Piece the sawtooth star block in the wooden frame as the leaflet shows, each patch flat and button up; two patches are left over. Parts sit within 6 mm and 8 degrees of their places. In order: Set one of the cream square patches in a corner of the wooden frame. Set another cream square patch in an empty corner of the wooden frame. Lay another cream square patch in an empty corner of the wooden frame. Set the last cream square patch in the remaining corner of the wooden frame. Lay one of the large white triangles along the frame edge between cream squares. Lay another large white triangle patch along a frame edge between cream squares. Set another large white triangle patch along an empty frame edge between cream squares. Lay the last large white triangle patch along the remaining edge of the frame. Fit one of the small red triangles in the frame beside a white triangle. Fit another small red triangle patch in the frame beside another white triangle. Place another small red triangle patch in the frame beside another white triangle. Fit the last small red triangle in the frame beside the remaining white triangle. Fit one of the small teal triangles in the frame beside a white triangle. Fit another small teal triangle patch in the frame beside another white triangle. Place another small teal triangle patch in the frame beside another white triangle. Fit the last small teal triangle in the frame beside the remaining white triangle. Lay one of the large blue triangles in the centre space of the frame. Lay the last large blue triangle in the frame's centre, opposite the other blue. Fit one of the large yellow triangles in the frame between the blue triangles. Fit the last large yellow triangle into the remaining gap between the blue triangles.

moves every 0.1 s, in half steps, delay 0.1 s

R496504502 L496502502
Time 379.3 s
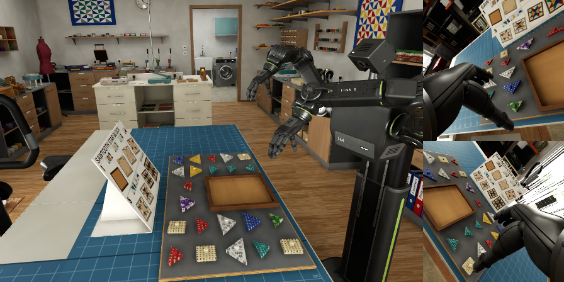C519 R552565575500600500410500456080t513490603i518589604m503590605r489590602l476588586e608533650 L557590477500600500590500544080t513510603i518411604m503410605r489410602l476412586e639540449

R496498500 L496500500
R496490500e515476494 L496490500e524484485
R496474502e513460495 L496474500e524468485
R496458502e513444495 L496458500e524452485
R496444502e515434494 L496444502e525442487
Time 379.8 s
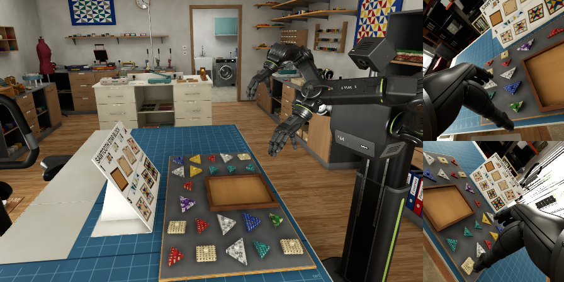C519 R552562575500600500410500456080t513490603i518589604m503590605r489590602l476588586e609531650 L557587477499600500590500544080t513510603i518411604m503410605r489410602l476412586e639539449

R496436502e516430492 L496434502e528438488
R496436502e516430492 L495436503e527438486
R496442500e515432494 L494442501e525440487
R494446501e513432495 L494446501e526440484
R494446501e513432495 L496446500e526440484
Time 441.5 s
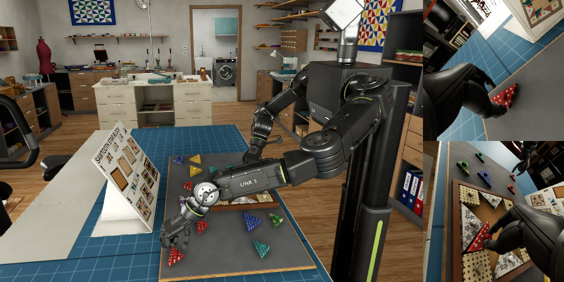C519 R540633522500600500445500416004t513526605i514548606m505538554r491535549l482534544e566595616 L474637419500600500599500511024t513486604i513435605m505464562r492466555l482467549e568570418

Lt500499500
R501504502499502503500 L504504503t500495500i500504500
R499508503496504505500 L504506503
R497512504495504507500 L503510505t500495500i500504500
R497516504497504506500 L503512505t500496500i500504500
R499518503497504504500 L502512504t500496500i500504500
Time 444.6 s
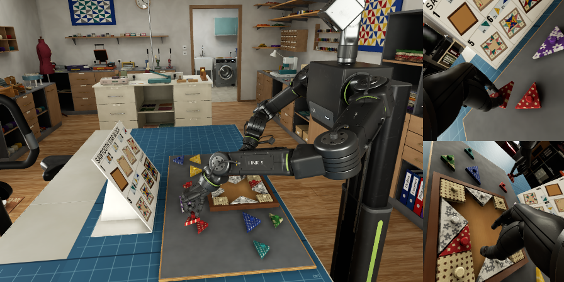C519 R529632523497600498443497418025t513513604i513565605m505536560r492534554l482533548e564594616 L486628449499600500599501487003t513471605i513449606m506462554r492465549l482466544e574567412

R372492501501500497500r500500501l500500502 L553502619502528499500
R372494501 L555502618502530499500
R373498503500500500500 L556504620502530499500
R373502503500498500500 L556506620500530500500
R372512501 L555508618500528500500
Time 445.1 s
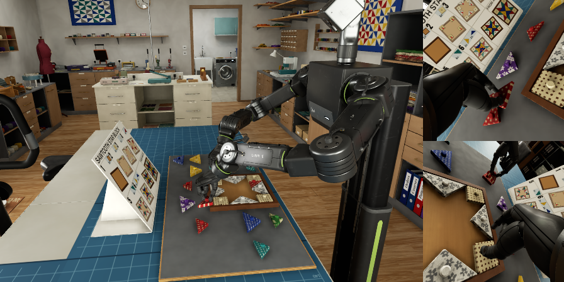C519 R501631523499600499444499417024t512514604i513565605m505536562r492534555l482533550e552588607 L497629475500600500594500466003t513471605i513449606m506462554r492465549l482466544e572571415

R372518501502500499500 L552510617500528500500
R377524501 L552514613502528499500
R388526502 L547518604502526499500
R415528501501500502500 L538522582502520499500
R443526503 L527524556500514500500
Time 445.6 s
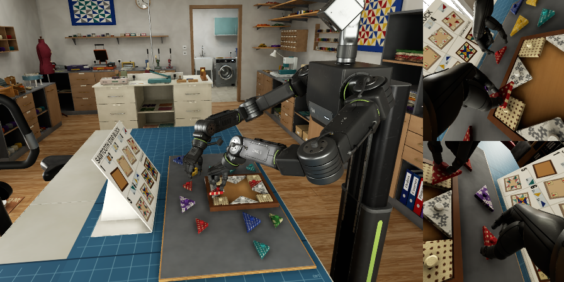C519 R479635523501600500444500417024t512514604i513565605m505536562r492534555l482533550e545586596 L505631495500600500587500451003t513471605i513449606m506462554r492465549l482466544e568575421

R471520501 L516518530
L509510513
hold
hold
hold
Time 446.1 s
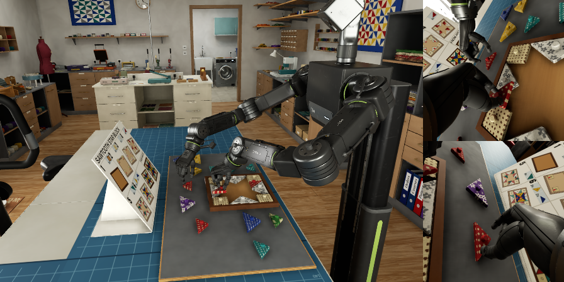C519 R473638523500600500444500417024t512514604i513565605m505536562r492534555l482533550e543585589 L507633500500600500585500447003t513471605i513449606m506462554r492465549l482466544e567578424

Rt500501500
R503506501t500505500i500496500 L503504501503500501500
R504510500 L505508502
R504514500500498500500t500505500i500496500 L505514502504500503500
R504514498t500504500i500496500 L506516503
R502516499t500504500i500496500 L505516502
R503516501t500504500i500496500 L503516501
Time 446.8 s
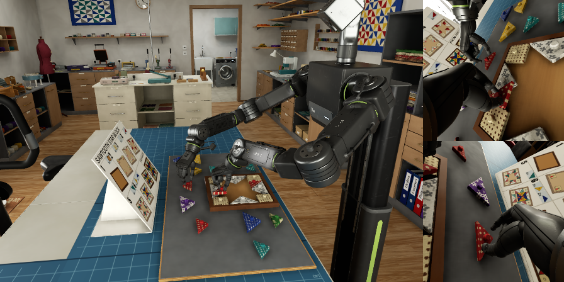C519 R473639523500600500445500416016t513519604i513561605m505536562r492534555l482533550e543586589 L508635500499600502585502447003t513471605i513449606m506462554r492465549l482466544e568579424

R503514501t500504500i500496500 L503516501
Rt500504500i500496500 L503516501
Rt500504500i500496500 L502516499
Rt500504500i500496500 L499516498
Rt500504500i500496500 L496514497
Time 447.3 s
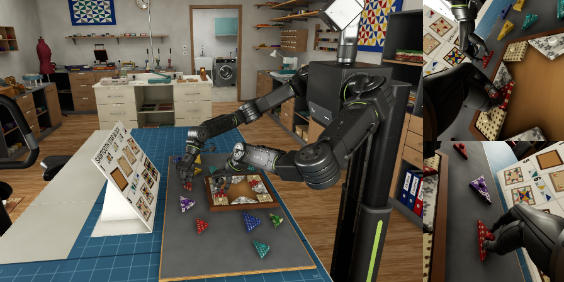C519 R474641523500600500445500416008t513525605i513554605m505536562r492534555l482533550e543586588 L508638500499600502585502447003t513471605i513449606m506462554r492465549l482466544e568581425

Rt500505500i499500500
Rt500505500i500501500 L499506498
Rt500502499i500497499
Rt500506498i501492498m500500499r500500499l501500499
Rt500506498i501491498m500500497r500500497l501500498
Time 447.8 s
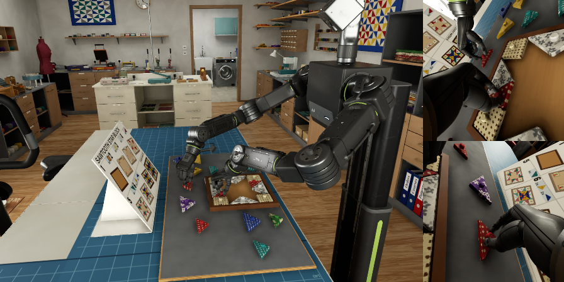C519 R474641523500600500445500416003t513529605i513553605m505537562r492534555l482533550e543586588 L507640500499600502585502447003t513471605i513449606m506462554r492465549l482466544e568581425

hold
R503496501m500500497l501500498 Lt500495498i501505498
R503472501t501507498i501493498m500500497r500500498l500500498 L503500501t500499500i500501500
R503448501t501505499i501495499r500500498 L503498501t500501500i500499500
R510438502500496500500t501504499i501496499m500500498r500500498l500500498 Lt500502500i500498500
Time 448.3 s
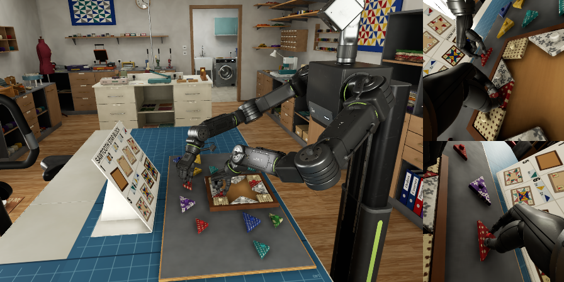C519 R473638523500600500445500416003t513529604i513551605m505537557r492534552l482533547e543585589 L507639500499600502585502447004t513472605i513448606m506462554r492465549l482466544e568581425

R522446502500488500500r500501499l500501499 L503492501t500502500i500498500
R537464506500478500500i500496499 L503482501t500502500i499497500
R551480507500468500500 L501472497t500506500i499494500m500500502r500500502l500500501
R561490509499464498500 L498466488500506500500t500511500i500490500m500501504r500502503l500502502
R565494509499460498500 L490466472500514500500t500511500i500490500m500500504l501502503
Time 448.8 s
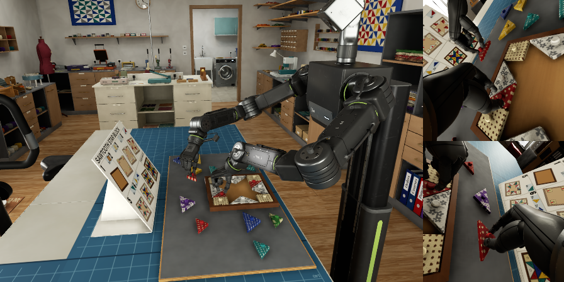C519 R479631524500600500456500410003t513528605i513551605m505537556r492534551l482534546e543584594 L507636500499600502585502447011t513477605i512443606m506462555r492465550l482466545e568580424

R568496510500460500500t500507498i501494498 L481474447500526500500m500501505r500502503
R567498508500458500500i501493498 L472482424500536500500m500500505r500500502l500500501
R569500507500458500500t500508498r500501499l500500499 L466488409498542501500r500500502l500500502
R567502508499458498500i501493498m500501499r500501498 L463492402498544501500
R568504510499458498500m500501498l500501498 L462496400498546501500r500500501
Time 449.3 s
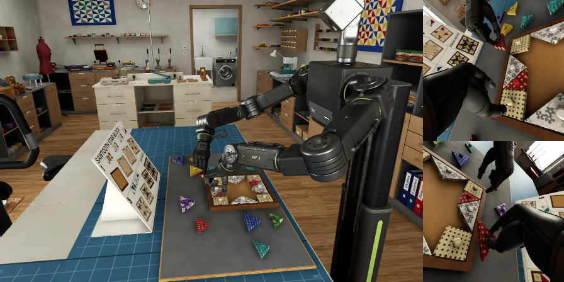C519 R493630526499600500485500401002t512529605i513551605m505537556r492535550l482534545e547585602 L502632485500600501570501428024t512486605i512435606m506463562r492467554l482468548e569570417

R568504510499458498500i501492498 L462500400498546501500i500501500r500500501l500500501
R568504510500458500500 L460506401500548500500
R568506510500458500500 L463514402500548500500
R565510509500460500500 L465520406500548500500r499499501l500499501
R561514509500464500500 L467524416501544502500
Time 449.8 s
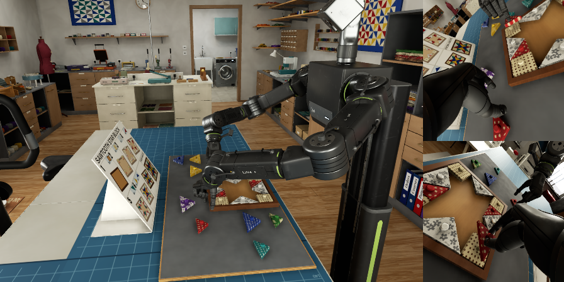C519 R506631528499600500513500401003t512529605i513551606m505538554r492535549l482535544e550586606 L494633465501600500544500410024t512486605i512436606m506463562r492467555l482468549e569571418

R547520507500472500500 L478526435501534502500
R532522506499480498500t501506498i501495498 L486524455499524503500
R520518503t501505499i501496499m500499501l500499501 L494518476
Rm500499502r500500501
R505504502500498500500l500499502
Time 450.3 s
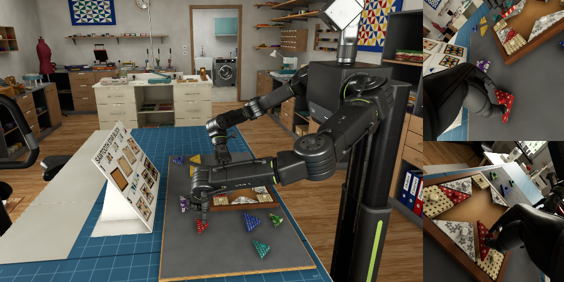C519 R513634529500600499527499404003t513529605i513552606m505537555r492535549l482534545e552587607 L490637456500600500529500404024t512486605i512436606m506463562r491466556l482467550e565574423

R503502501
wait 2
R500502500 L501502502t500496500i500506500
R500506500499502498500 L501506502t500494500i500507500
R501512497498504496500 L503510501499500498500i500507500
R501514497498504496500 L503514501t500495500i500508500
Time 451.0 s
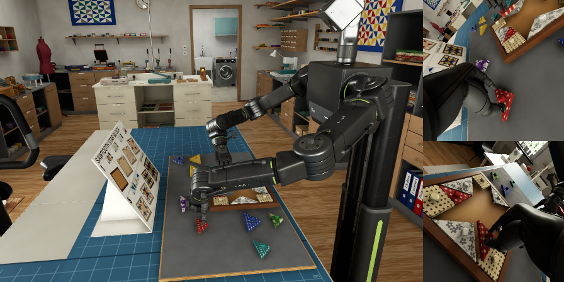C519 R512635528500600499526499404002t513529605i513552606m505537556r492535550l482534546e552588607 L490638455500600500529500404016t513482605i512442606m506463562r491466556l482467550e565574424

R502516499498504496500 L503516501t500495500i500507500
R502516499 L503516501t500495500i501508500
R503516501 L502514499t500495500i501508500
R503516501 L502510499t500495500i501508500
R501516502 Lt500494500i500501499
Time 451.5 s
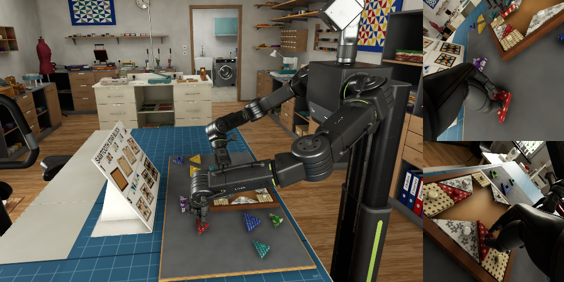C519 R512637528502600498524498403002t513529605i513552606m505537556r492535550l482534546e552589606 L490641455500600500529500404005t513475605i513451607m506463562r491466556l482467550e564575425

R500516504 Lt500496499i501506498
R500514504 Lt501492497i502510496m500500498r500500498l500500498
R500510504 Li502511496m500500497
Lr500500497
Lm500500497l501500498
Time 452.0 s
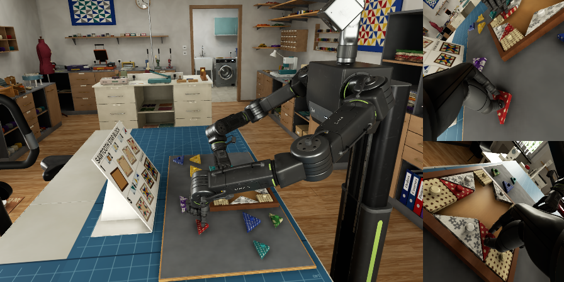C519 R512640529502600498525498403002t513529605i513552606m505537556r492535550l482534546e553590606 L490641455500600500529499404005t513477605i514456606m506463560r491466554l482467549e564575425

Li501507497m500500497r500500498
hold
Lm500500497r500500498l500500498
Rt500503499m500500501r500499501 L503500501
Rt500501500i500498500r500500501 L503478501
R501500502t500499500i500501500m500500499r500501500 L503452501m500500499r500499498l500499498
